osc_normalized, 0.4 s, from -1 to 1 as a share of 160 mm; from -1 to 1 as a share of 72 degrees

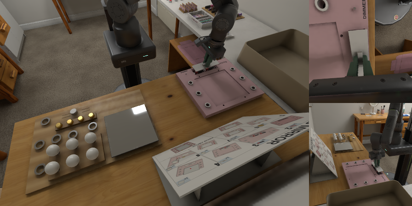R 388 317 66, -12 3 -99, -99 -1 12, 11. Base. Camera 858 -136 553, -56 19 -81, 36 93 -3

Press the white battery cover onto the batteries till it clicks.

[-0.005, 0.008, -0.087, 0.000, 0.000, 0.000, 1.00, 0.000, 0.000, 0.000]
